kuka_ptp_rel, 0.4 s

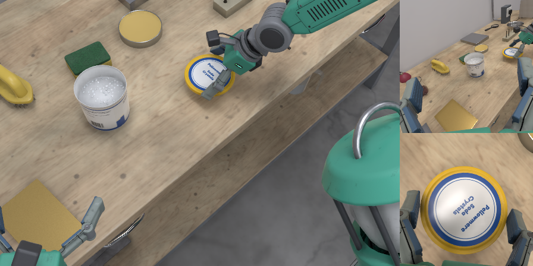R joints 136 21 17 107 -30 -5 165, 594 -219 951, 47 35 -81, 59 -80 0, 109. L joints 161 77 39 139 65 19 49, 451 236 1215, 73 -66 -17, -67 -75 0, 116. Torso joints 287. Camera 140 257 1810, 36 -35 -86, -69 -72 1

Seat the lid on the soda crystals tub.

R: PTP_REL {A1 2.52, A2 -6.50, A3 4.47, A4 -8.97, A5 16.85, A6 -10.48, A7 -11.49}
R: GRIP(93.0)
L: PTP_REL {A1 -0.03, A2 -0.12, A3 0.13, A4 0.03, A5 -0.11, A6 0.06, A7 0.23}
